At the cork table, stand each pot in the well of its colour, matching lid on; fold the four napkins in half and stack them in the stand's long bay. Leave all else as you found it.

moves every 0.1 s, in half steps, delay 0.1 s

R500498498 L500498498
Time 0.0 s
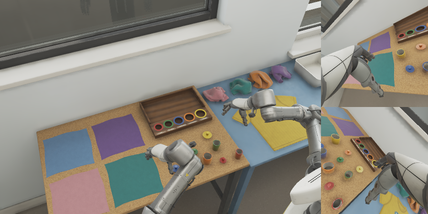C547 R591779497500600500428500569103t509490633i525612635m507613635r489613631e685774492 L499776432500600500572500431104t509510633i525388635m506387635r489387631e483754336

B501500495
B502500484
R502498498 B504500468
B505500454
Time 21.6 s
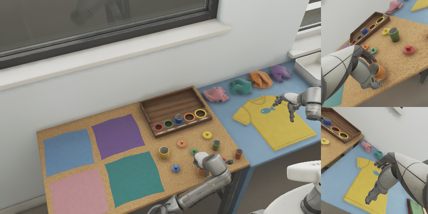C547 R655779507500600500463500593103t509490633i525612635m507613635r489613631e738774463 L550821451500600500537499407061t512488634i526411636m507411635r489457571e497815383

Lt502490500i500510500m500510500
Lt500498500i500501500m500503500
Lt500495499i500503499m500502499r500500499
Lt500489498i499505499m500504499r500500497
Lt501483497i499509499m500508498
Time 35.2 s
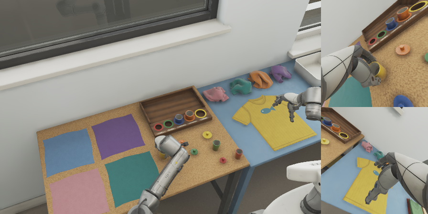C547 R654779507500600500463500593103t509490633i525612635m507613635r489613631e738774463 L502821477501600500537500407044t514479634i526419635m507419635r489456566e479789372

L502488500t501483497r500499497
L504478502500500502500t501483497
L506464504t501483497r500499498
L506452504t501483497
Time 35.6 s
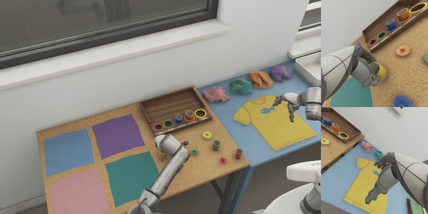C547 R654779507500600500463500593103t509490633i525612635m507613635r489613631e738774463 L502819478500600500537500407044t514480634i526419636m507419635r489455562e478788373

L508436508t501483497r500499499
L512430514t501483497r499499499
L525442529500502500500t501483497e509468550
L537460543t501483497
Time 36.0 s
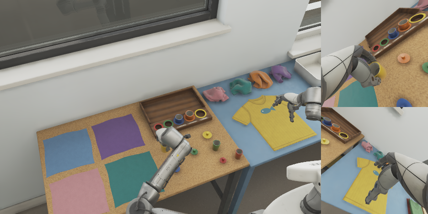C547 R654779507500600500463500593103t509490633i525612635m507613635r489613631e738774463 L504807480500600500537500407044t514480634i526419636m507419635r489454560e478783378

L547478557t501483497
L554492565t501483497
L558498567t501483497
L558498569t501483497
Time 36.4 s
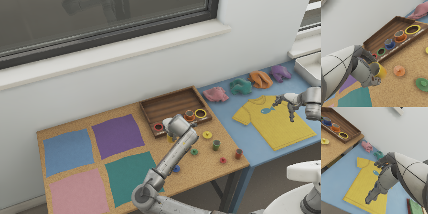C547 R654779507500600500463500593103t509490633i525612635m507613635r489613631e738774463 L513802492500600499537499407044t514480634i526419636m507419635r488454560e484780392

L558498569t501483497
L558498569t501483497
L556498569t501483497
L556498567t501483497
